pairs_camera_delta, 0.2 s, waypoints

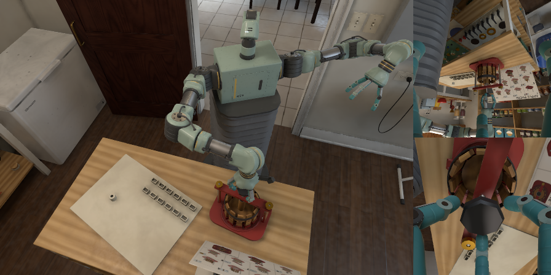R 152 211 1089, 3 58 81, -65 63 -42, 62, tips 0 -39 147, 34 20 147, -34 19 146. L 687 -179 1223, -45 74 50, 82 56 -8, 142, tips 0 82 147, 71 -41 147, -71 -41 147. Base. Camera 1279, -4 -58 -81

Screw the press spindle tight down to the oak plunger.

R: position x=+0 y=-1 z=+0 rotation rx=-1.8 ry=-23.5 rz=-33.5 grip=-11 thumb thumb_x=+0 thumb_y=+6 thumb_z=+0 index index_x=-4 index_y=-3 index_z=+0 middle middle_x=+9 middle_y=-5 middle_z=+0 | L: position x=+0 y=+0 z=+0 rotation rx=+0.1 ry=+0.0 rz=+0.0 | base forward=+0 left=+0 turn_left=+0.0
